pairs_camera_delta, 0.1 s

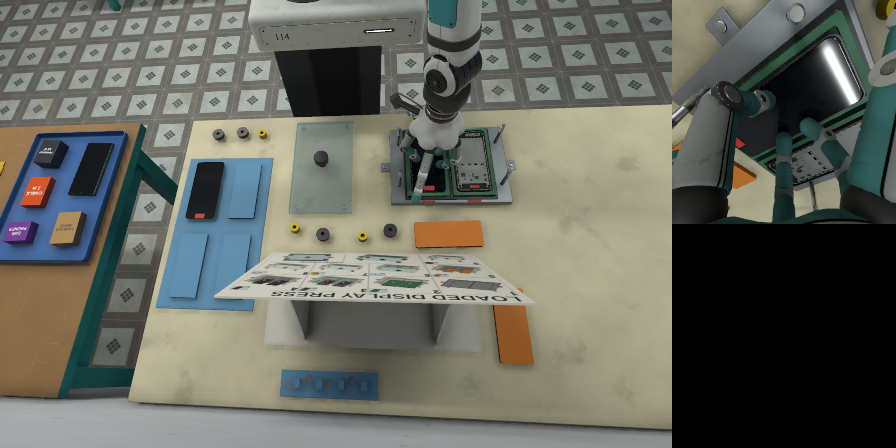R 208 -150 799, 10 39 92, 99 0 -10, 37, tips 0 -27 147, 113 -37 129, 15 20 146, -16 22 147, -112 -36 129. Base. Camera 739, -10 -39 -92

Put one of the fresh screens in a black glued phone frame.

position x=-1 y=-2 z=-2 grip=-6 thumb thumb_x=+0 thumb_y=+3 thumb_z=-2 index index_x=-1 index_y=+0 index_z=+1 middle middle_x=-2 middle_y=-3 middle_z=-1 ring ring_x=+1 ring_y=-2 ring_z=+0 little little_x=+1 little_y=+0 little_z=+1 | base forward=+0 left=+0 turn_left=+0.0
